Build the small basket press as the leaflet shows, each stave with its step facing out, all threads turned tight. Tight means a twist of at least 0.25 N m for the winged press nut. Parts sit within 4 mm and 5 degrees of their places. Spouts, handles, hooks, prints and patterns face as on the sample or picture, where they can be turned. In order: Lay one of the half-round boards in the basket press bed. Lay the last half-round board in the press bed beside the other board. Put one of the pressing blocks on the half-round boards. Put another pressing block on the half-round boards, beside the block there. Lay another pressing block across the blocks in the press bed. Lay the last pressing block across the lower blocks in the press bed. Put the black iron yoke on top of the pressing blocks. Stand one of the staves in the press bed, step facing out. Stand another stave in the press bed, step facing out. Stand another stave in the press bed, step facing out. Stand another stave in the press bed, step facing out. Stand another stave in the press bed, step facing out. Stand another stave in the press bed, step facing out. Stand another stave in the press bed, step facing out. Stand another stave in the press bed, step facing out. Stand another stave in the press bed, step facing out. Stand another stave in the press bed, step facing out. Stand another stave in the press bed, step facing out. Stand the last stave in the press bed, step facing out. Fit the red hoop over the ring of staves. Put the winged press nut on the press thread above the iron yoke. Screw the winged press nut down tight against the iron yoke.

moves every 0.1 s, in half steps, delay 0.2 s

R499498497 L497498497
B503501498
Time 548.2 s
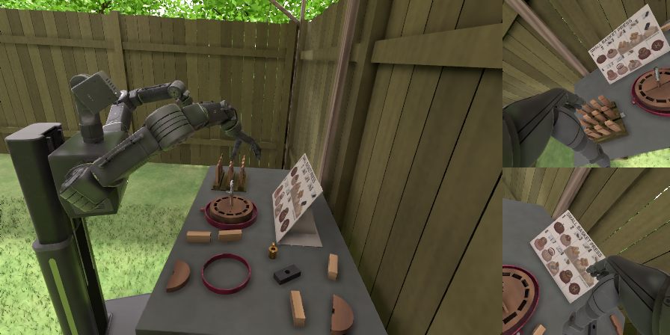C523 R498592490500600500597500526080t513490603i518589604m503590605r489590602l476588586e450545411 L437585574500600500404500474081t513510603i518411604m503410605r489410602l476412586e342562580

B511503492
B521507484
B531510476
B540512469
L506502500 B547513464
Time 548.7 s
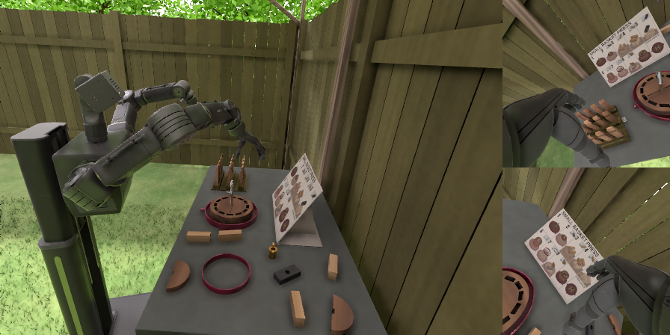C523 R504591488500600500597500523080t513490603i518589604m503590605r489590602l476588586e453545412 L445585575500600500403500477081t513510603i518411604m503410605r489410602l476412586e350562583

B552514461
B554515460
B553515460
B551514461
B546513465
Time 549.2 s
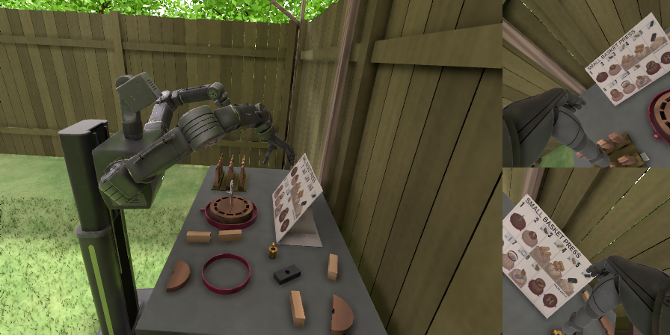C523 R533592481500600500600500509080t513490603i518589604m503590605r489590602l476588586e469545412 L487585575500600500400500491081t513510603i518411604m503410605r489410602l476412586e390561595

B540511470
B531509476
B521507483
B511504492
hold
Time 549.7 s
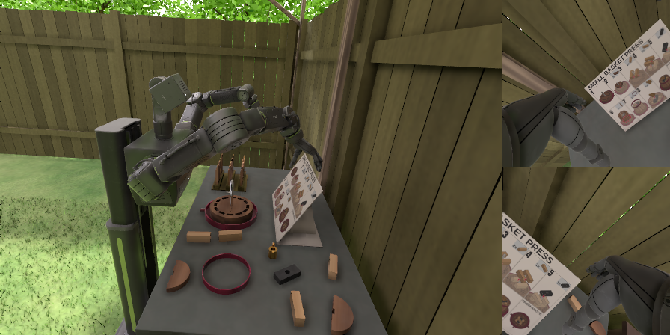C523 R555592472500600500600500497080t513490603i518589604m503590605r489590602l476588586e484545410 L520586570499600500400499503081t513510603i518411604m503410605r489410602l476412586e429562602

hold
hold
hold
hold
hold
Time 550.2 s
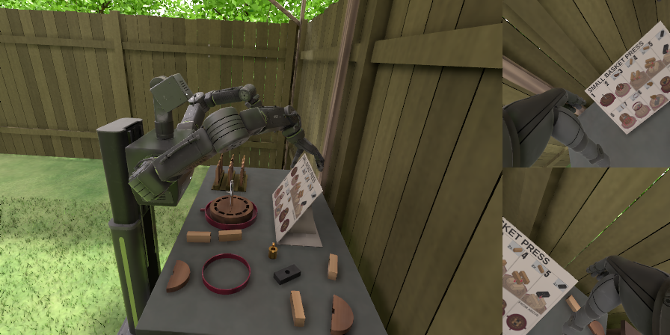C523 R555591471500600500600500496080t513490603i518589604m503590605r489590602l476588586e486545411 L521585570500600500400500503081t513510603i518411604m503410605r489410602l476412586e433562603

hold
hold
hold
hold
hold
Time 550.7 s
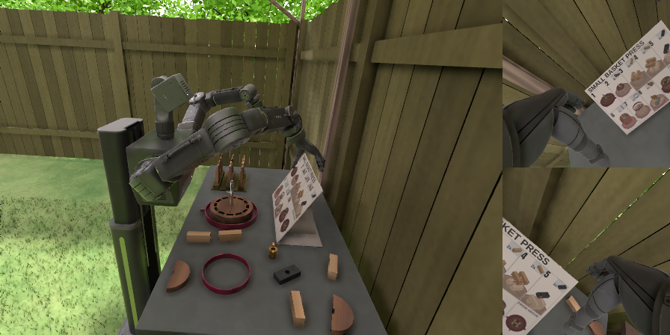C523 R556592471500600500600500496080t513490603i518589604m503590605r489590602l476588586e486545411 L522585570500600500400500503081t513510603i518411604m503410605r489410602l476412586e433562603

hold
Ri501500500r500491501l500498501
Rm501500500r500464495l502480506
Ri502500500m502500500r502446473l505455497
Rr502455456l506448474
Rl504465460
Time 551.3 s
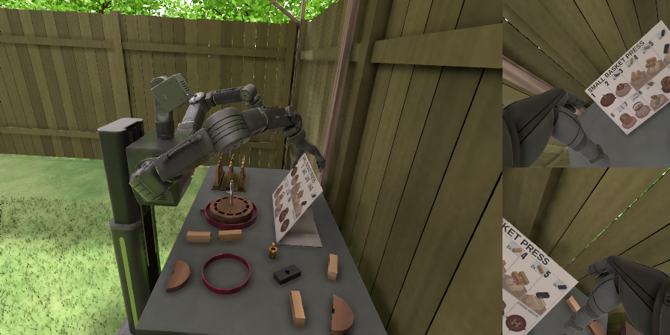C523 R556592471500600500600500496080t513490603i518589604m503590605r489578603l477583588e486545411 L522585570500600500400500503081t513510603i518411604m503410605r489410602l476412586e433562603

hold
Rl500499486
Ri500499500r500500495l500501495
R499504491t500505501i500494501m500495500
R502512479497502501500i500494501
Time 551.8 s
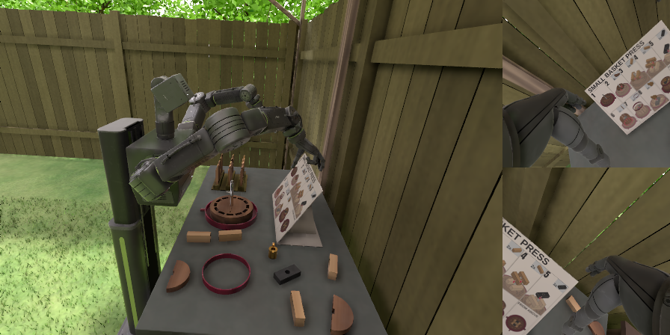C523 R556592471500600500600500496080t513489603i520589604m505590605r491533559l482532552e486545411 L522585570500600500400500503081t513510603i518411604m503410605r489410602l476412586e433562603

R507528462494504500500t500504501m500495500
R512542442489506500500t500505501i500497500m500499500
R520558424487508501500t500513502i500494501m500495500r500501498l501500498
R522568412484510502500t500504501i500498500m500498500r500501500l501500500e506522474
R523576406482510501500t500498499i500502500e508524475
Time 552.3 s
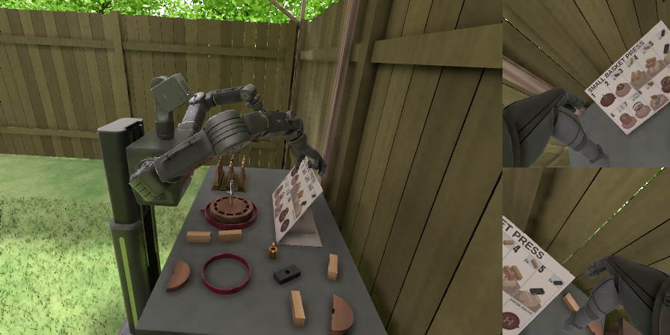C523 R557596465500600496600500494076t513495604i520582605m505585605r491533555l482533550e486546408 L522585570500600500400500503081t513510603i518411604m503410605r489410602l476412586e433562603

R523578406482510501500r500500501e510526476
R523582406482510501500t500496499e513532477
R523582406482510501500e515540478
R523584406482510501500e520556471
R523584406482510501500
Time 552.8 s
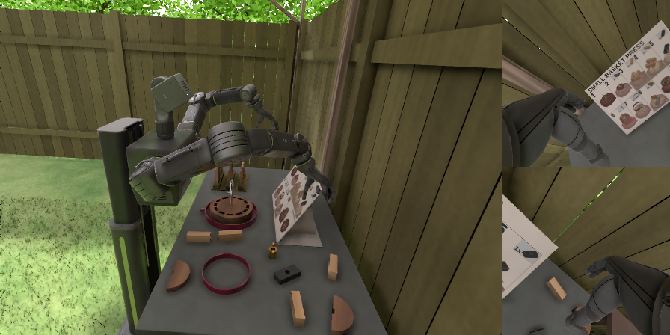C523 R563613445497599484599500487073t513497604i520583605m505582605r491534555l482533550e488552402 L522585570500600500400500503081t513510603i518411604m503410605r489410602l476412586e433562603

R524584408482508501500e519564473
R524584408484508502500e518564477
R524584408483510504500e518568481
R522584408483510504500e514574480
R522584408481510503500
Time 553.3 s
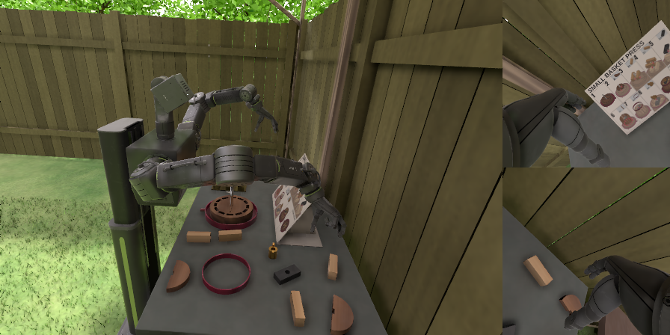C523 R569632424494596471598500480074t513496605i520583605m505582605r492534555l482533550e492565396 L522585570500600500400500503081t513510603i518411604m503410605r489410602l476412586e433562603

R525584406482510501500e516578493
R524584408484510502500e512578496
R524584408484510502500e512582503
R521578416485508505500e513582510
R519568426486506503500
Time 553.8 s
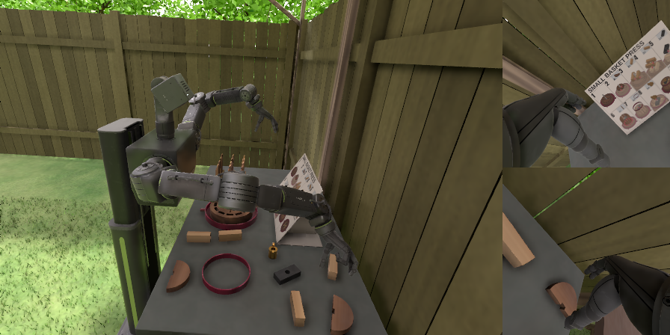C523 R574651404488591460596500472074t513496605i520583605m505582605r492534555l482533550e495581393 L522585570500600500400500503081t513510603i518411604m503410605r489410602l476412586e433562603

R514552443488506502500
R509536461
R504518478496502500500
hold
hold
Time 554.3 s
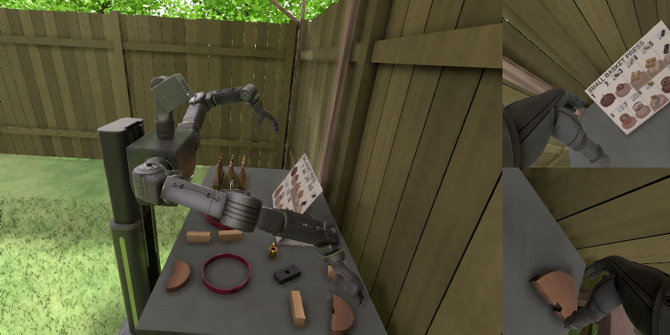C523 R578665388483586452594500467074t513496605i520583605m505582605r492534555l482533550e497595395 L522585570500600500400500503081t513510603i518411604m503410605r489410602l476412586e433562603

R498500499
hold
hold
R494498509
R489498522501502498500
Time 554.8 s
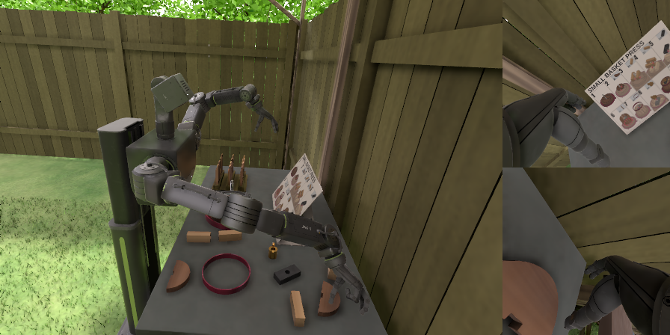C523 R579666387483586451594500467074t513496605i520583605m505582605r492534555l482533550e498596396 L522585570500600500400500503081t513510603i518411604m503410605r489410602l476412586e433562603

R482498540
R473498556501504498500
R473498558
R477498547500504500500
R486498529
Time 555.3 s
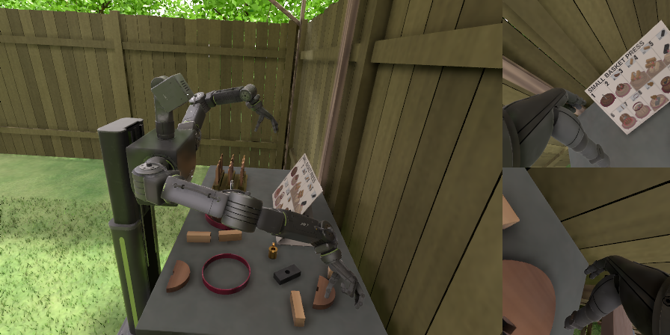C523 R576666393483586452594499466074t513496605i520583605m505582605r492534555l482533550e498595396 L522585570500600500400500503081t513510603i518411604m503410605r489410602l476412586e433562603

hold
hold
hold
hold
hold
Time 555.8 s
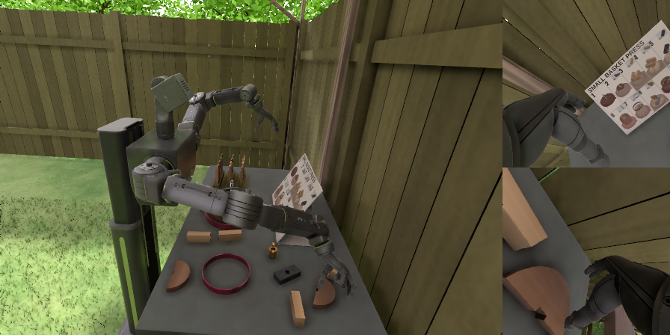C523 R573666400482586452593499464074t513496605i520583605m505582605r492534555l482533550e498594397 L522585570500600500400500503081t513510603i518411604m503410605r489410602l476412586e433562603

hold
R496498499e504496506
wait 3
R496500500
R491500512
R488500523500502500500
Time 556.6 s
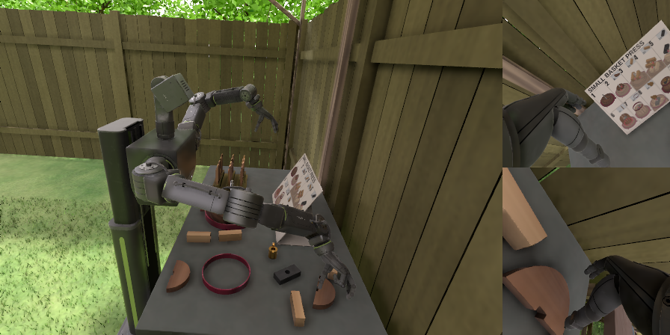C523 R573666400482586452593499464074t513496605i520583605m505582605r492534555l482533550e498593398 L522585570500600500400500503081t513510603i518411604m503410605r489410602l476412586e433562603

R486500531500504500500
R486500529
R491500518
hold
hold
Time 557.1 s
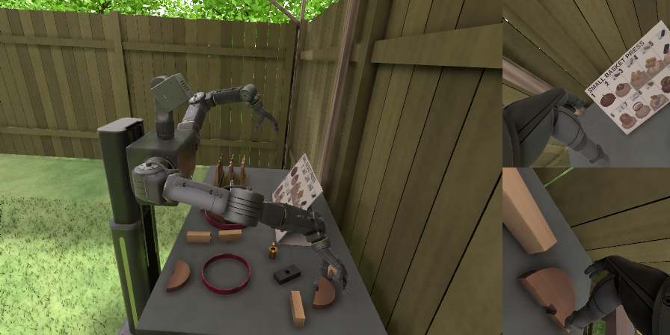C523 R571666404481586452593499462074t513496605i520583605m505582605r492534555l482533550e499593399 L522585570500600500400500503081t513510603i518411604m503410605r489410602l476412586e433562603

hold
R498512499502502501500t500503500i500498500m500497500
R497528501t500505500i500495500m500495500
R497540501
R498544499500500500500t500504500i500496500m500495500
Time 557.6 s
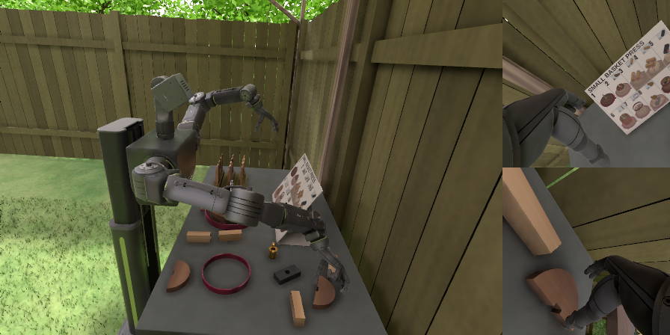C523 R571667406481586453592500462071t513497605i520582605m505581605r492534555l482533550e499594400 L522585570500600500400500503081t513510603i518411604m503410605r489410602l476412586e433562603

R499540497t500504500i500496500m500495500
R497532497t500505500i500496500m500495500
R498518499i500496500m500495500
R497508501500500500500t500499500i500496500m500495500
R496504499t500498500i501495500m500495500
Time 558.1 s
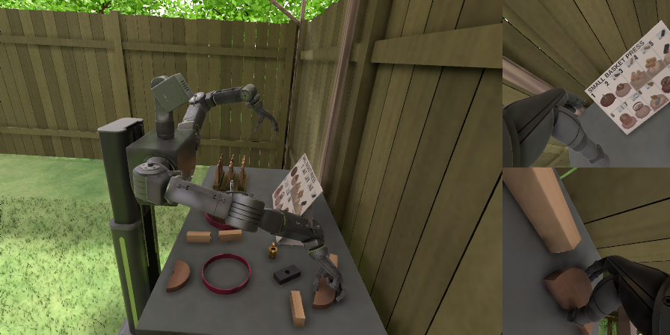C523 R571676406480586453592500462057t513504605i519575605m505573605r492534555l482533550e500600402 L522585570500600500400500503081t513510603i518411604m503410605r489410602l476412586e433562603

Rm500495500
Rm500501500
Ri501495500
hold
Ri501495500
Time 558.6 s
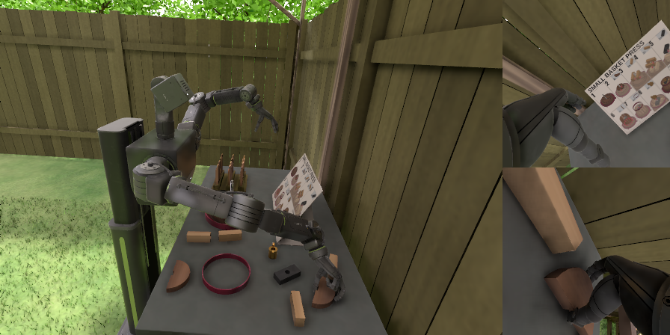C523 R571676406481586452592499461056t512503605i519574605m505569605r492534555l482533550e500600403 L522585570500600500400500503081t513510603i518411604m503410605r489410602l476412586e433562603

Ri501495500
hold
Ri501494500
R496496499
R496486499e502486501
R496466499i501495500
R498446499t500502500i500499500m500499500
R499434497t500507500i500498500m500496499r500500499l500500499
R499434497t500511500i500497500m500495499r500500497l500500498
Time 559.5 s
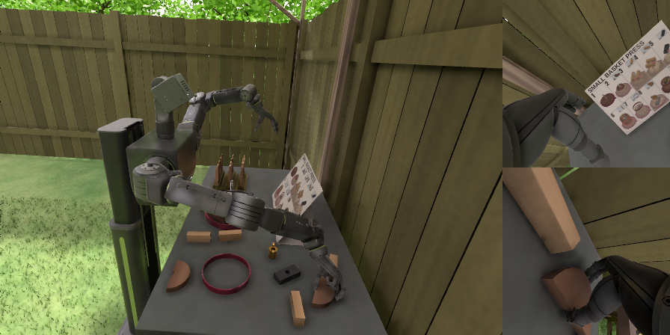C523 R571674406480586453592500462054t513503605i520568605m505571605r492534555l482533550e500598402 L522585570500600500400500503081t513510603i518411604m503410605r489410602l476412586e433562603

R499446497t500510500i500496500m500495499
R498462499t500501500i500498500m500499501r500500501l500500501
R498476499t500503500i500496500m500496501
Rt500504500i500496500m500496501
Ri500496500m500495500
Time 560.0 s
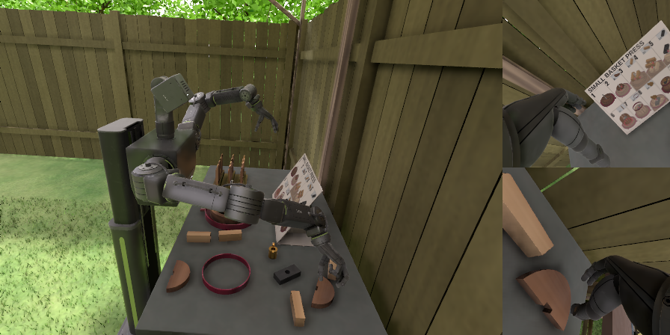C523 R571662406480586453592500462040t513513605i520564605m505566604r492534553l482533548e499591399 L522585570500600500400500503081t513510603i518411604m503410605r489410602l476412586e433562603

Rt500505500i500496500m500495500
Rt500505500i500496500m500495500
Rt500505500i500496500m500495500
Rt500505500i500496500m500495500
Rt500505500i500496500m500495500
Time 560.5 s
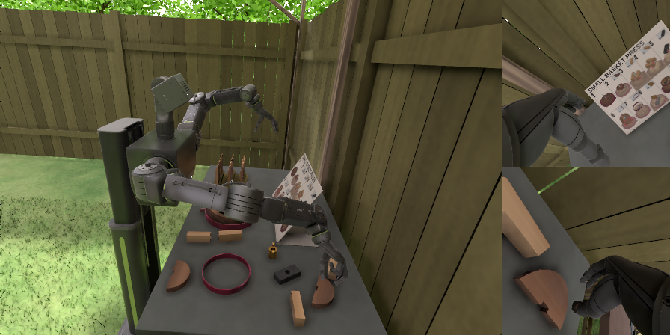C523 R571660406480586453592500461029t513518605i520559605m505559605r492534555l482533550e499590399 L522585570500600500400500503081t513510603i518411604m503410605r489410602l476412586e433562603

Rt500505500i500496500m500495500
Rt500505500i500496500m500495500
Rt500505500i500496500m500495500 B496505500
Rt500505500i500496500m500495500 B486514501
Rt500505500i500496500m500495500 B476525501
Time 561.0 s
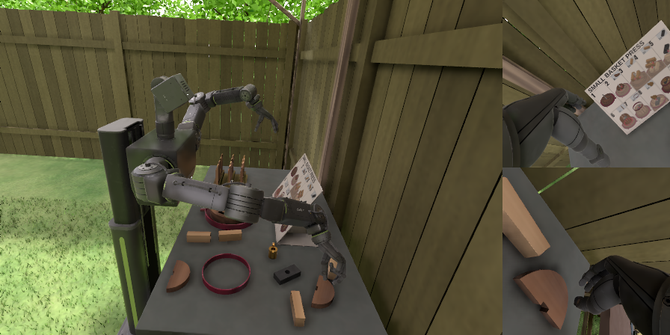C523 R571660406480586453592500461015t513525605i520553605m505552605r492534555l482533550e499590399 L522585570500600500400500503081t513510603i518411604m503410605r489410602l476412586e433562603

Rt500505500i500495500m500494500 B470531502
Rt500505500i500495500m500494500 B471530502
Rt500505500i500495500 B479522501
Rm500499499 B490511500
Rt500506498i499497499m500497498r500500499l500500499
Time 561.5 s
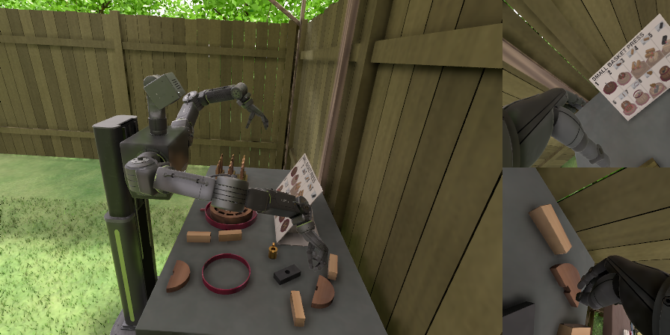C523 R559659420481586452592500462001t513532605i520546605m505544606r492534556l482533550e487590412 L509585584500600499400500503081t513510603i518411604m503410605r489410602l476412586e421562616

Rt500511496i499495498m500495497r500500497l500500498
Rl501500498
Rt500504499i500498500m500498500l501500498
Rr500500498l501500498
Rm500498499r500500498l500500498
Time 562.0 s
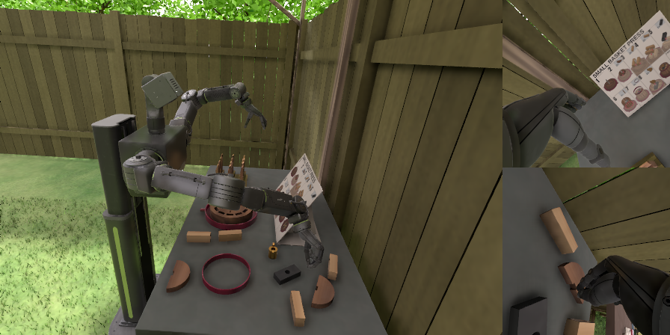C523 R558661421480586453592501462000t513536604i520543605m505541605r492534553l482533548e485591415 L508585585499600500400499503081t513510603i518411604m503410605r489410602l476412586e419561619

Ri499498499r500501498
Rr500501499
Rr500501500
Rt500505498
Rm499498499
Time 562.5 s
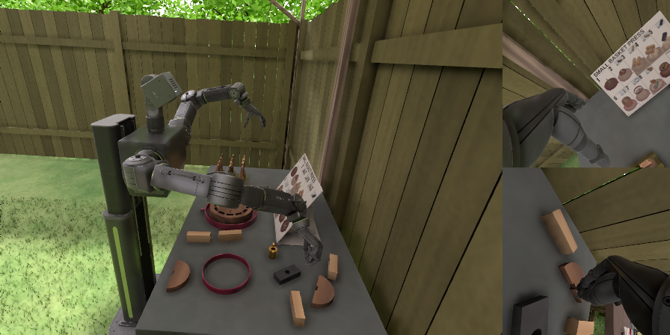C523 R557660422480586453592500462000t513535605i520543605m506542605r492534551l482533546e485590415 L508585586500600500400500503081t513510603i518411604m503410605r489410602l476412586e419562619

hold
R501500492508500497500t499496501i501506502m500507502r500500501l500500501
R505502487518500492500t499477503i502520503m501525503r500499502
R512504475536502484500t500463501i501532501m501534501r500499504
R517506464549502479500t500465499i501532499m500533499l500500501
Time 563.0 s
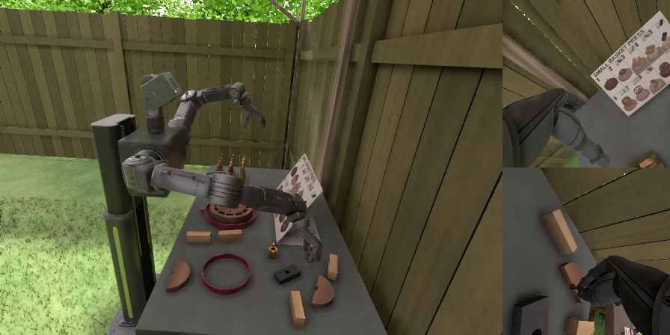C523 R558660422481586454592500462000t513536604i520544606m505542605r492535551l482533546e485590414 L507585586500600500400500503081t513510603i518411604m503410605r489410602l476412586e419562619

R522508455564502474500i499523497m499521497r500500502l500500501
R525510448573502469500r500500501l500500501
R529510445576502466500l500500501e447530427
R527512444577504464500m500501500l501500502
R525512449572504466500
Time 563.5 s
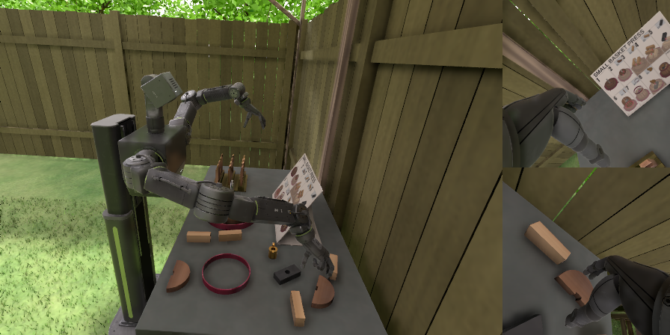C523 R562663416494599490592501461071t512498605i521581606m505582605r492534555l482533548e477593400 L507585586500600500400500503081t513510603i518411604m503410605r489410602l476412586e419562619

R522512455561504471500l500500501
R518508466546502477500
R512504475531502482500
R503502486517502490500
R500500494
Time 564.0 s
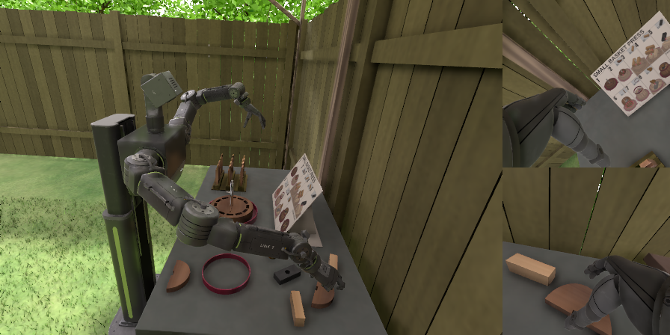C523 R569665408516591539592501460074t512496604i520583605m505583605r492534555l482533550e469603391 L507585586500600500400500503081t513510603i518411604m503410605r489410602l476412586e419562619

hold
hold
hold
hold
hold
R497498503
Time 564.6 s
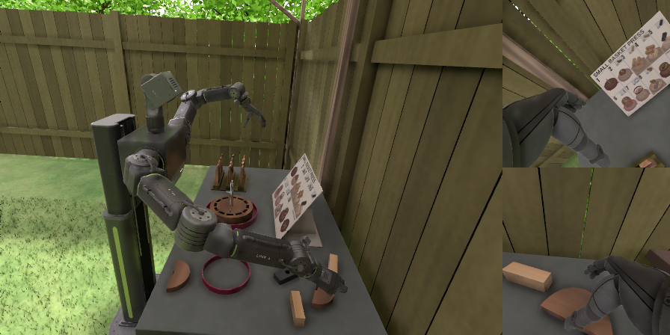C523 R570666406520587546591500459074t512496604i520583605m505583605r492534555l482533550e468605390 L507585586500600500400500503081t513510603i518411604m503410605r489410602l476412586e419562619

hold
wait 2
R498512499t500502500i500498500m500498500
R499526497t500505500i500495500m500495500
R499540497t500505500
R499544497t500505500i500495500m500495500
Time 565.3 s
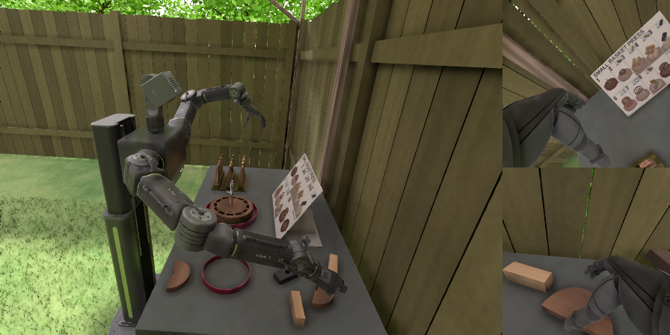C523 R570666406520587546591500459073t512496604i520582605m505582605r492534555l482533550e468606391 L507585586500600500400500503081t513510603i518411604m503410605r489410602l476412586e419562619

R498540499t500505500i500495500m500495500
R497530501t500505500i500495500m500495500
R496518499498500499500t500505500i500495500m500495500
Rt500505500i500495500m500495500
Rt500504500i500495500m500495500
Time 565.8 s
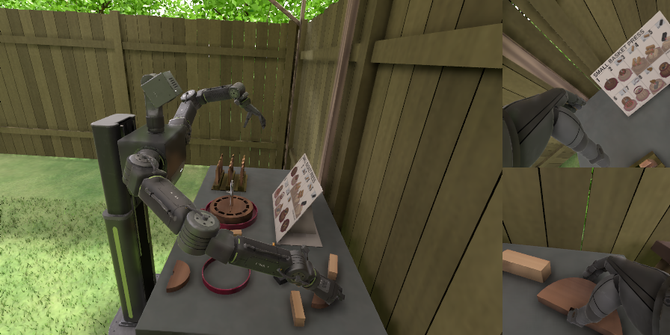C523 R570675406520587546591500459057t513504605i520574605m505575605r492534555l482533550e469611394 L507585586500600500400500503081t513510603i518411604m503410605r489410602l476412586e419562619

R497500501t500499500i500495500m500495500
Rt500503500i499499500m500499500
Rt500509500i499498500m500497500r500500498l501500499
Rt500512500i499498500l501500498
R497496501i500496500m500496500r500500497
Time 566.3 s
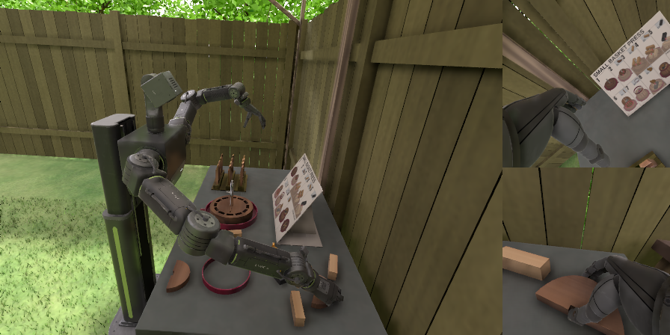C523 R570676406521587545591500459052t513505604i520569605m505570605r492534555l482533550e469612394 L507585586500600500400500503081t513510603i518411604m503410605r489410602l476412586e419562619

R498484499i500495500m500495499l500500498
R497464501r500500498l500500498
R494434509t501509499r500500498e493456475
R487412516501498498500e486440466
R474398537500496500500r500500498l500501498
